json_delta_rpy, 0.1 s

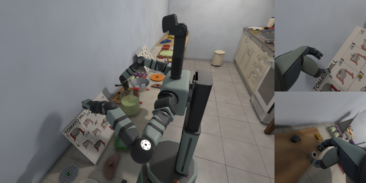R 572 -302 808, 1 1 -100, 26 -97 0, 38, tips 12 14 104, 20 65 105, 5 64 105, -8 34 55. L 517 310 1093, 49 -14 -86, -83 22 -51, 44, tips 13 -11 104, 20 -68 105, 5 -68 105, -8 -34 55. Base. Camera 7 771 1629, 31 -76 -57, -94 -34 -5

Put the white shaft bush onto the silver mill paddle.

{"right": {"position": {"x": -0.4, "y": -0.2, "z": -4.6}, "grip": 0.48}}
